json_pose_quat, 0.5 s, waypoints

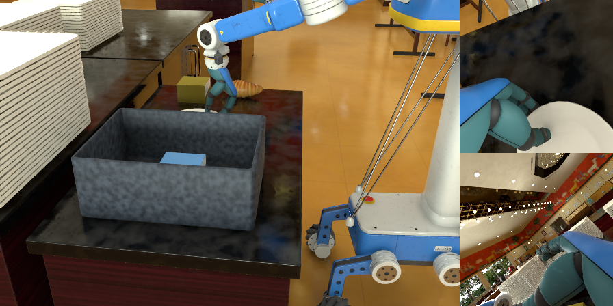R 522 -228 295, 9 99 5, 96 -10 26, 96, tips 15 -12 123, 21 106 124, 4 106 125. L 647 128 23, 47 27 -84, 73 42 55, 17, tips 15 -33 124, 21 -66 125, 4 -63 125. Camera 527 1352 518, 5 -89 -45, -100 -6 0
{"right": {"position": [0.522, -0.228, 0.295], "rotation": [0.413, -0.443, -0.530, -0.594], "gripper": 0.096, "thumb": [0.015, -0.012, 0.123], "index": [0.021, 0.106, 0.124], "middle": [0.004, 0.106, 0.125]}, "left": {"position": [0.647, 0.128, 0.023], "rotation": [0.143, 0.480, 0.830, 0.246], "gripper": 0.017, "thumb": [0.015, -0.033, 0.124], "index": [0.021, -0.066, 0.125], "middle": [0.004, -0.063, 0.125]}}

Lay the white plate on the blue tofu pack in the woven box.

{"right": {"rotation": [0.412, -0.443, -0.530, -0.594]}, "left": {"position": [0.647, 0.129, 0.023], "gripper": 0.011, "thumb": [0.015, -0.041, 0.124], "index": [0.021, -0.067, 0.125], "middle": [0.004, -0.065, 0.125]}}
